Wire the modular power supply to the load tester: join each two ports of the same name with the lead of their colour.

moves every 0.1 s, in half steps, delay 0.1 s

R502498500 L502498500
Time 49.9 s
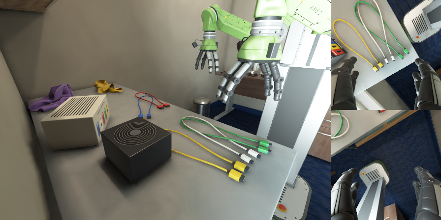C524 R554534463498600496470503595126t518426647i518574647m482574647r482426647e629492458 L556534350497600502599502513126t518574647i518426647m482426647r482574647e631486371

L504500500
L504502496496504500500
L505506487492512501500
L506510479486520500500
L509516471480526498500
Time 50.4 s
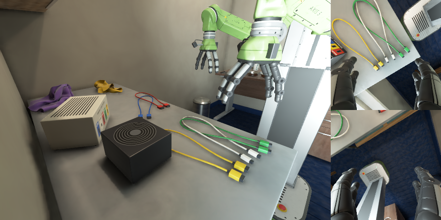C524 R554534463498600496470503595126t518426647i518574647m482574647r482426647e629492458 L557534349497600499600503509126t518574647i518426647m482426647r482574647e631486371

L510518465474536497500
L509518457467544496500
L508516449461552492500
L508514443456560487500
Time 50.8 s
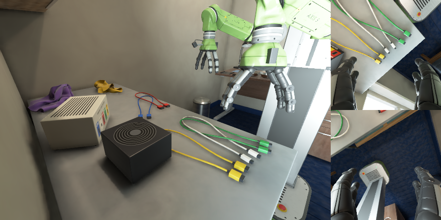C524 R554534463498600496470503595126t518426647i518574647m482574647r482426647e629492458 L558538341498598482599499483126t518574647i518426647m482426647r482574647e633488373

L504508441450568481500
L502500441445574474500
L496490442440582466500
L488482449435588457500
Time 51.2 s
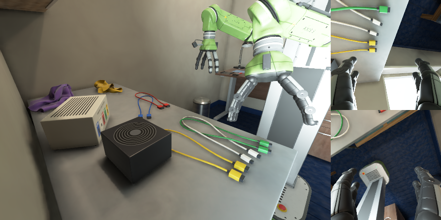C524 R554534463498600496470503595126t518426647i518574647m482574647r482426647e629492458 L558540327494587451578473443126t518574647i518426647m482426647r482574647e637492376

L482472460428590450500
L473464475423594440500
L463460494416596431500
L455458515409596423500
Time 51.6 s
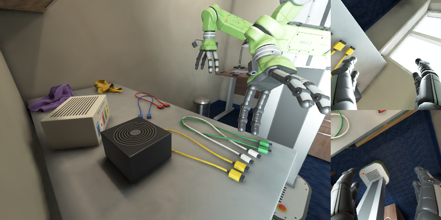C524 R554534463498600496470503595126t518426647i518574647m482574647r482426647e629492458 L554534318478559422513423438126t518574647i518426647m482426647r482574647e643496380

L448462544401596418500e544516519
L445468568392594415500e546516517
L445476586388590418500e546514513
L449482588389582428500
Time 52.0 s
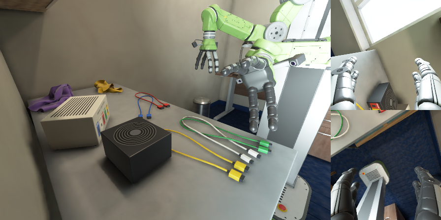C524 R554534463498600496470503595126t518426647i518574647m482574647r482426647e629492458 L541525325445524420441421517126t518574647i518426647m482426647r482574647e652500384

L458486573397572443500
L465488548411564455500
L469484526422556464500
L471478513428552470500
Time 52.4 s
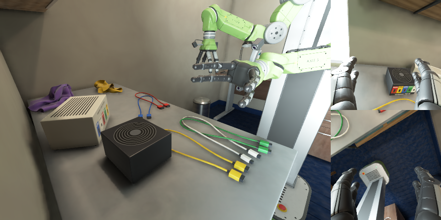C524 R554534463498600496470503595126t518426647i518574647m482574647r482426647e629492458 L530522341415506448447491585126t518574647i518426647m482426647r482574647e658502384

L475476513430550471500
L484474516431550473500
L492476517429548476500
L500480514427548478500
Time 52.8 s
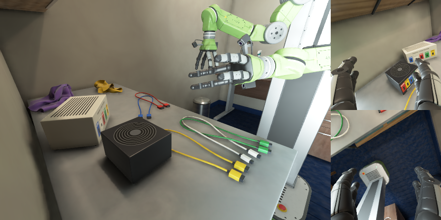C524 R554534463498600496470503595126t518426647i518574647m482574647r482426647e629492458 L524518345403507479484546587126t518574647i518426647m482426647r482574647e658502380

L509490509427546478500
L520498502429546478500
L529502493429544480500
L537506486429544480500e493484477
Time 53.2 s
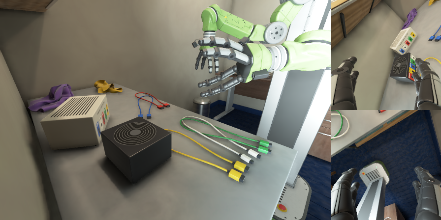C524 R554534463498600496470503595126t518426647i518574647m482574647r482426647e629492458 L525517349402520505519584551126t518574647i518426647m482426647r482574647e658501376

L542510479429542480500
L547512471432542481500
L550512464436540481500
L552512460440538480500
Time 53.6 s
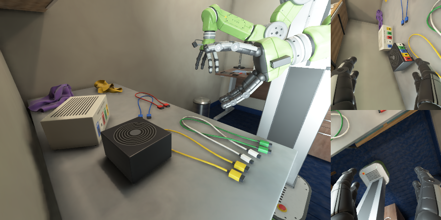C524 R554534463498600496470503595126t518426647i518574647m482574647r482426647e629492458 L534520345410540519540592494126t518574647i518426647m482426647r482574647e657499371

L554514458443536480500
L556512456450534481500
L554508456456530481500
L552508458462526482500
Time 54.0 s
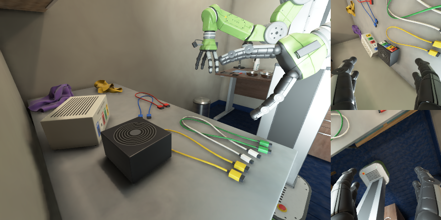C524 R554534463498600496470503595126t518426647i518574647m482574647r482426647e629492458 L545524336423560520543573448126t518574647i518426647m482426647r482574647e657497367

L548504461466524484500
L542504465472520485500
L535502470478516486500
L528500479483512490500
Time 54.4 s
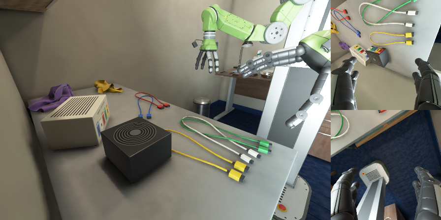C524 R554534463498600496470503595126t518426647i518574647m482574647r482426647e629492458 L556526328434573516539552424126t518574647i518426647m482426647r482574647e656496365

L521498486487510493500
L515500490493506495500
hold
hold
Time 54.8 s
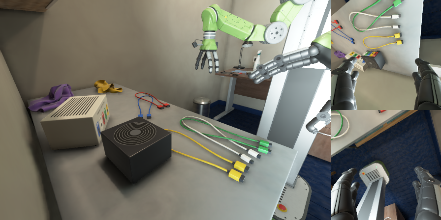C524 R554534463498600496470503595126t518426647i518574647m482574647r482426647e629492458 L560527324439578514536542417126t518574647i518426647m482426647r482574647e656495364

hold
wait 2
L502498504
hold
hold
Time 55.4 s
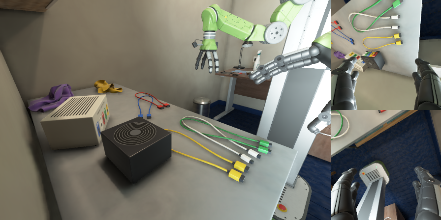C524 R554534463498600496470503595126t518426647i518574647m482574647r482426647e629492458 L560527324440579514536542417126t518574647i518426647m482426647r482574647e656495363

hold
R502500502 L502498500
R500500504502500502500
R495500509504500504500
R490500515508498503500
R484502522513498505500 L502498502
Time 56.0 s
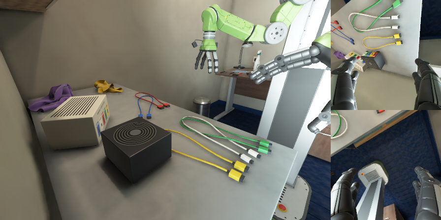C524 R553534464497600499470500595126t518426647i518574647m482574647r482426647e629492458 L560527324440579514536542417126t518574647i518426647m482426647r482574647e656495363

R477502529517498508500
R469500534521496512500
R462498536524494514500e490500503
R454492539528494515500e488500503
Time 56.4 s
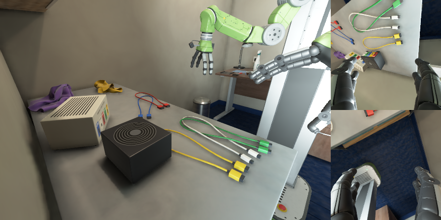C524 R547534470491599512468486594126t518426647i518574647m482574647r482426647e627493459 L560527324440579514536542417126t518574647i518426647m482426647r482574647e656495364

R448488542530494519500e486504504
R438482541533492523500e486506504
R432476540535488524500e486502502
R429472532537484528500e490502503
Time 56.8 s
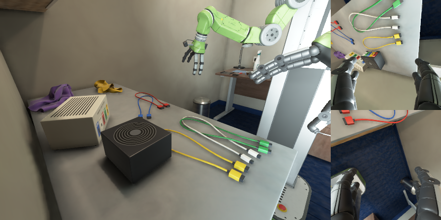C524 R534531479476592532467461586126t518426647i518574647m482574647r482426647e624494459 L561527324440579514536542417126t518574647i518426647m482426647r482574647e656496363

R432474518539478528500e502506504
R439476499543468527500 Le502496500
R443472478547458527500
R443470456549452529500
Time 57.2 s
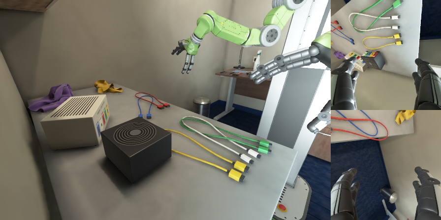C524 R519526482453573550462432563126t518426647i518574647m482574647r482426647e623495460 L560527324440579514536542417126t518574647i518426647m482426647r482574647e656495364

R444468432547446529500
R448466407546440531500
R457466380544432533500
R466468357538428534500
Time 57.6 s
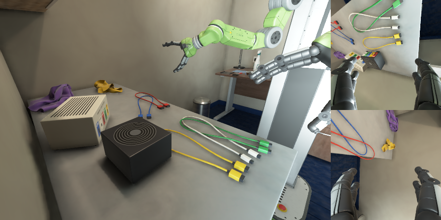C524 R506518466421542544463409520126t518426647i518574647m482574647r482426647e628497462 L561527324440579514536542417126t518574647i518426647m482426647r482574647e656495364

R469466346526428535500
R465460345514432535500
R467458343504434534500e477504492
R476460340497434530500e470502487
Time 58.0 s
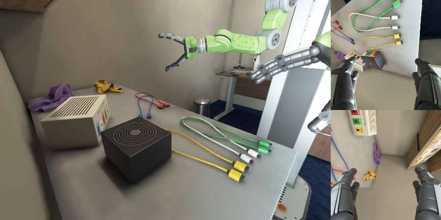C524 R497509432401514505485402490126t518426647i518574647m482574647r482426647e629499465 L561526324440579514536542417126t518574647i518426647m482426647r482574647e656495364

R494464338497432525500e470500485
R511462340501430524500e466504482
R521454345509430529500e459502478
R526454352520432532500e451500473
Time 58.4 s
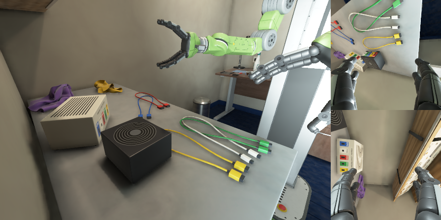C524 R497501397409496459509401489126t518426647i518574647m482574647r482426647e622499462 L560527324440579514536542417126t518574647i518426647m482426647r482574647e656495364

R533460362528434531500
R542480373533436529500
R548496388535438524500
R552512404538440520500
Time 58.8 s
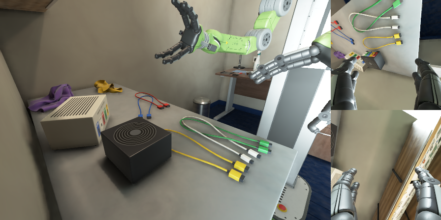C524 R505494367438491422538410480126t518426647i518574647m482574647r482426647e612499456 L560527324440579514536542417126t518574647i518426647m482426647r482574647e656495364

R552526422540444518500e447490472
R550538438542448516500e449492471 Le500496500
R544546457545452511500e451488473
R537548474545458509500e453482473
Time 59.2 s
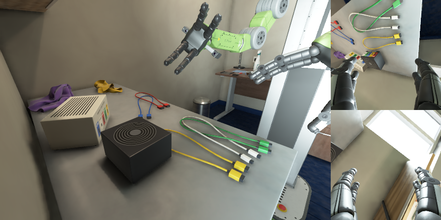C524 R516501350472511405557422475126t518426647i518574647m482574647r482426647e602497450 L561526324440579514536542417126t518574647i518426647m482426647r482574647e656495364

R533554488545462509500e457484475
R526550501545466507500e459482476
R519548512545470505500e461482478
R512544521543474505500
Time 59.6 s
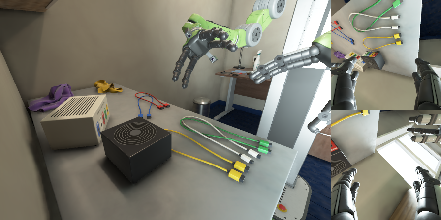C524 R523513349495540409569436468126t518426647i518574647m482574647r482426647e593494445 L560527324440579514536542417126t518574647i518426647m482426647r482574647e656495364

R507538525539478504500
R503530530537482504500
R501526530533484504500
R499522530528488503500
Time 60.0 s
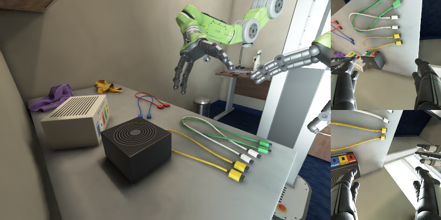C524 R524522355506564423577448463126t518426647i518574647m482574647r482426647e587490442 L560527324440579514536542417126t518574647i518426647m482426647r482574647e656495364

R497516526525490503500
R499512524520492502500
R498508518516494502500
R500504514512496501500
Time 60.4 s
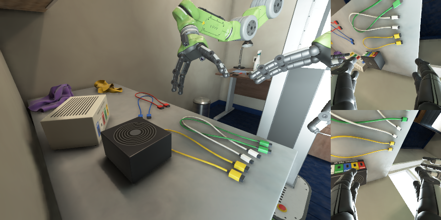C524 R523526360510576435580455460126t518426647i518574647m482574647r482426647e584487440 L560527324440579514536542417126t518574647i518426647m482426647r482574647e656495364

R501502508
hold
R502498502502500502500
hold
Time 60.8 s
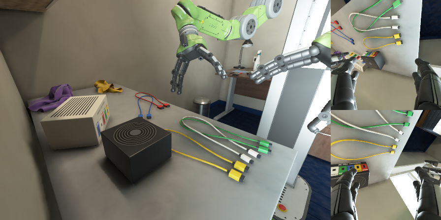C524 R523527362511578439581457460126t518426647i518574647m482574647r482426647e583486439 L560527324440579514536542417126t518574647i518426647m482426647r482574647e656495364

R502498500500500500500
R504498502t500503500i500497500m500497500r500503500e498506500 L504498502
R517496510496502502500t500508500i500492500m500492500r500508500e515514510 L514494500
R532492519492504503500t500512500i500488500m500488500r500512500e535522522 L524490501
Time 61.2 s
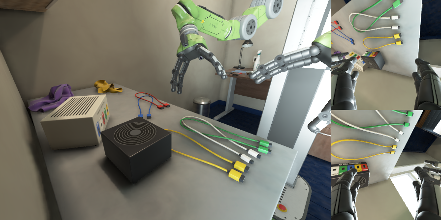C524 R523527362510578439581458459126t518428647i518572647m482572647r482428647e583487439 L561527324440579514536542417126t518574647i518426647m482426647r482574647e657495364

R551488529489504505500t500510500i500489500m500489500r500511500e558528536 L534484502
R564486535487506507500t500508500i500489500m500489500r500511500 L541482504
R571484539485508508500t500506500i500489500m500489500r500511500 L543480503
R569484539485506506500t500505500i500489500m500489500r500511500 L540482502
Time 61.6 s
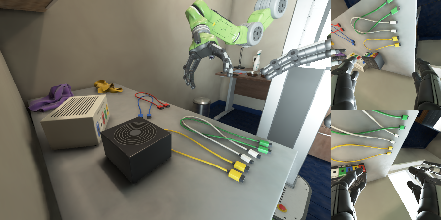C524 R534524368504573432581458459099t518441647i518557647m482557647r482443647e595493447 L568523325440579513536542417126t518574647i518426647m482426647r482574647e660496365

R558488532489504505500t500506500i500489500m500489500r500511500 L534486500500500500500
R545490525490504503500t500507500i500496500m500496500r500504500 L528490501
R534494518492504503500t500508500i500496500m500496500r500504500 L522492502
R524496514494502503500t500508500i500496500m500496500r500504500 L516494502
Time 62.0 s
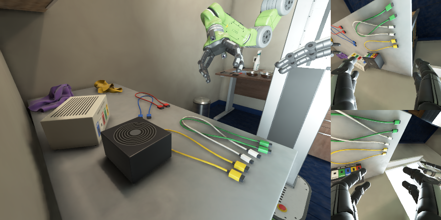C524 R545521374498568426581458459081t518450647i518547647m482547647r482453647e611496456 L575521325439578513536542417126t518574647i518426647m482426647r482574647e664497367

R513498507t500501500i500492500m500492500r500508500 L510494501
Rt500512499i500475496m500475496r500525496
Rt500501500i500500499m500500499r500500499
Rt500504500i500501500m500501500r500499500
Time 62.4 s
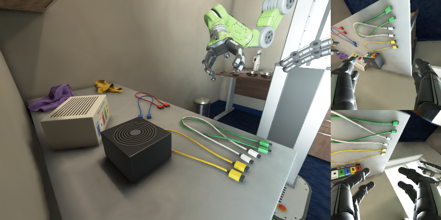C524 R547521375497566425581458460056t518459647i518531646m482531646r482469646e615496458 L577520325440578513536542417126t518574647i518426647m482426647r482574647e666497368

Rt500497500i500512501m500512501r500488501
R502498502
hold
hold
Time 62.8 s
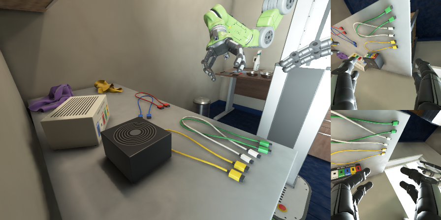C524 R547521375497566425581458460068t518457647i518541646m482541646r482459646e615496458 L576520325440579514536542417126t518574647i518426647m482426647r482574647e666497368

B504494501
Ri500501500 B510484503
B517473506
B522464508
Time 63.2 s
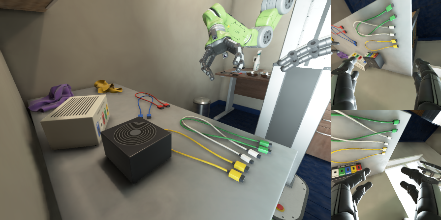C524 R544520375497567425582459460069t518457647i518542646m482542646r482458646e612496459 L574520325439578513536543417126t518574647i518426647m482426647r482574647e662497369

B528456510
B532450511
B534446512
B534446512
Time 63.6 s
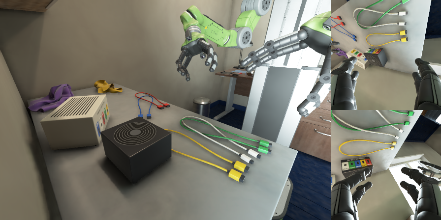C524 R522521378500566425583458463070t518457647i518543646m482542646r482458646e591496462 L553520329439579511539542418126t518574647i518426647m482426647r482574647e644497374

B533448512
B531452510
B527457509
B521466507
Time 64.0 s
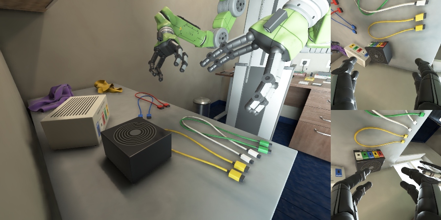C524 R499521380503566425584458465070t518457647i518543646m482542646r482458646e564496466 L532520331439579509542542420126t518574647i518426647m482426647r482574647e621497379

L506498499500500502500 B515476506
B508487503
hold
hold
